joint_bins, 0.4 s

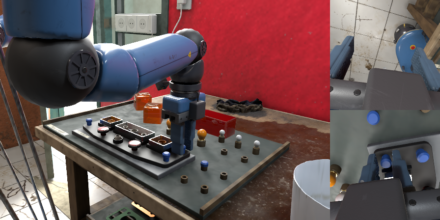R joints -6 -10 107 0 -97 101, 369 -187 48, 0 0 -100, -100 9 0, 24. L joints 35 8 104 0 -113 -35, 405 444 145, 0 0 -100, 0 -100 0, 94. Torso joints 710. Base. Camera -123 -510 320, 76 58 -30, 61 -79 3

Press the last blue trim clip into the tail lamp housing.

127 128 135 128 121 129 85 128 128 128 128 128 128 255 128 128 128 128
